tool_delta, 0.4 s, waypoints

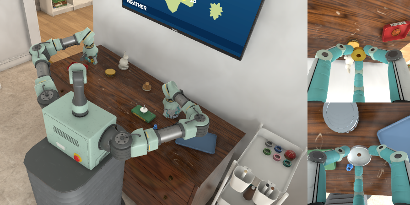R 241 1090 1211, 18 94 30, 34 23 -91, 42, tips 0 -28 146, 25 15 146, -26 15 146. L -281 990 1530, 7 93 36, -99 10 -9, 24, tips 0 19 147, 17 -10 146, -18 -10 147. Base. Camera 1216, 8 65 76, 99 -12 0

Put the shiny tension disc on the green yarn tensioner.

R387373479478472500486t500513495i483490493m517490493 L500500500500500500485t499489495i490506495m513508494 B500500500
